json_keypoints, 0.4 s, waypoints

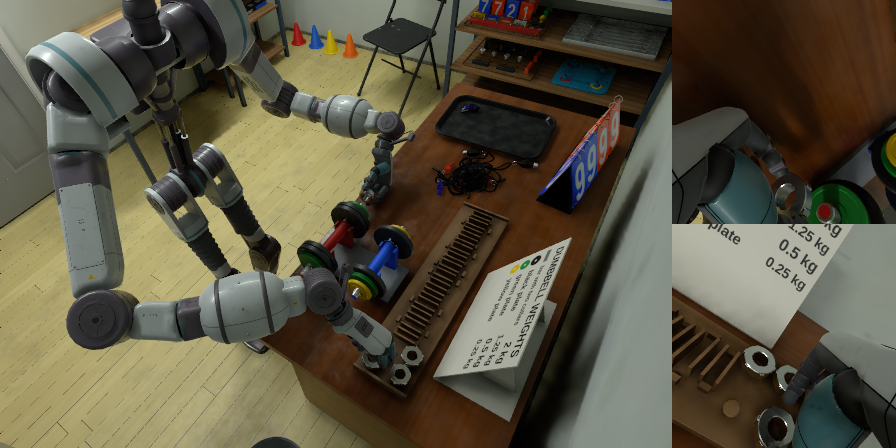R 730 -166 55, 0 -1 -100, 100 -2 0, 32, tips 22 22 153, 21 95 155, 9 54 93. L 435 282 75, -1 -100 0, -17 1 98, 27, tips 27 -24 153, 28 -86 155, 9 -56 79. Base. Camera 990 -549 1090, -42 50 -75, 82 56 -9
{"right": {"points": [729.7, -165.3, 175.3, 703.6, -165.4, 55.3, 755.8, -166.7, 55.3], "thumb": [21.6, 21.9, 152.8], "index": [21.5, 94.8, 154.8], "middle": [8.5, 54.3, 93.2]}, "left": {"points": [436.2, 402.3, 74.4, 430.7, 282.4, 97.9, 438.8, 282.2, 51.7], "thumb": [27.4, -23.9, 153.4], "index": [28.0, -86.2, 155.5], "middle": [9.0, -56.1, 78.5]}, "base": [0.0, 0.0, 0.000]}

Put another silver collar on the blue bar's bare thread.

{"right": {"points": [729.6, -164.6, 157.2, 703.9, -165.1, 37.1, 756.4, -166.3, 37.3], "thumb": [21.6, 21.6, 152.8], "index": [21.1, 95.0, 154.3], "middle": [8.5, 54.4, 93.3]}, "left": {"points": [436.3, 402.3, 74.9, 432.1, 282.4, 91.0, 437.6, 282.2, 59.8], "thumb": [31.6, -64.7, 140.4], "index": [29.3, -46.3, 139.7], "middle": [9.0, -55.7, 78.9]}, "base": [0.1, 0.1, 0.001]}
